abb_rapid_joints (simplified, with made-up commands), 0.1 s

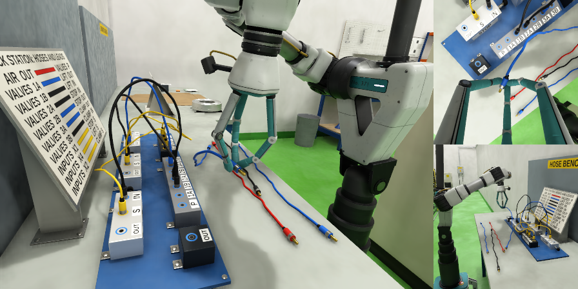R joints 121 -1 -104 71 -67 92 45, 517 140 162, 5 -13 -99, -92 -39 1, 6, tips 0 -15 199, 5 5 196, -2 6 196. Torso joints 275. Base. Camera 682 523 354, -29 -89 -35, -96 29 6
MoveAbsJ [121.4,-1.0,-104.2,71.5,-66.7,91.5,45.3], v10, fine, tool0;
g_MoveTo 6.1;
Set_thumb [0.0,-15.0,198.6];
Set_index [5.1,4.6,196.5];
Set_middle [-2.4,5.9,196.2];
Set_torso [275.1];
Set_base [0.0,0.0,0.0];

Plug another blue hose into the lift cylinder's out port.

MoveAbsJ [125.1,-11.3,-110.8,62.5,-75.3,97.6,33.8], v500, fine, tool0;
g_MoveTo 27.7;
Set_thumb [0.0,12.5,187.5];
Set_index [-16.7,-17.5,182.2];
Set_middle [20.0,-11.7,182.5];
Set_base [0.0,-0.3,0.0];
